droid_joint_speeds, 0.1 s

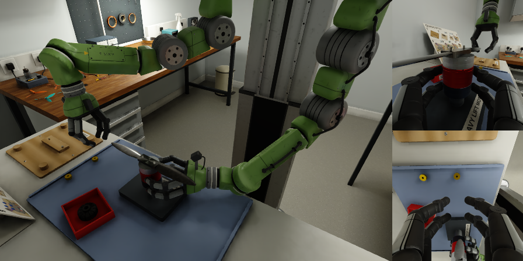R joints 31 -5 67 39 139 135 -80, 473 -382 124, -1 19 -98, -100 -2 0, 27, tips 18 -22 147, 18 21 147, -18 21 147, -18 -22 146. L joints -27 1 -10 79 130 -44 -23, 466 -147 85, 51 -86 0, -86 -51 0, 49, tips 18 32 146, 18 -33 146, -18 -34 146, -18 33 146. Torso joints 831. Base. Camera 784 212 549, -69 -46 -56, -56 83 0

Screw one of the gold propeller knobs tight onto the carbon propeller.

[0.17, 0.42, -0.69, -0.21, 0.46, -0.62, 0.16, 0.78, 0.000, 0.000, 0.000, 0.000, 0.000, 0.000, 0.000, 0.000, 0.000, 0.000, 0.000, 0.000, 0.00, 0.00, 0.00, -0.01, 0.01, 0.00, -0.01, 0.73, 0.000, 0.000, 0.000, 0.000, 0.000, 0.000, 0.000, 0.000, 0.000, 0.000, 0.000, 0.000, 0.002, 0.000, 0.000, 0.00]
